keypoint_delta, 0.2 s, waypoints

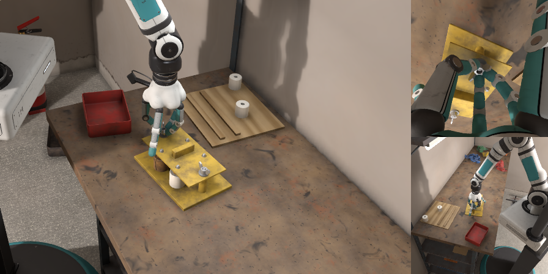R -51 858 1100, 0 100 0, 99 0 11, 10, tips 0 -12 146, 100 -33 140, 7 11 146, -8 11 146, -101 -33 139. Base. Camera 948, 4 62 78, 100 -7 0

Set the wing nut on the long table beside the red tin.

R500486503509500500489500498t500522485i497501502m489483487r512484487l501500501 B500500500
